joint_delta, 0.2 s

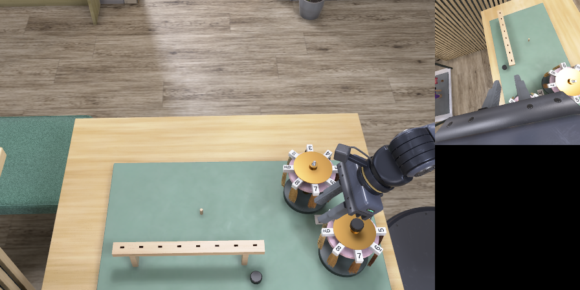R joints -12 25 74 -12 49 -158, 627 89 291, 56 -4 -83, -7 -100 0, 32. Torso joints 398. Base. Camera 895 540 1144, -7 -60 -80, -99 12 0

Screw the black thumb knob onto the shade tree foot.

B511536476
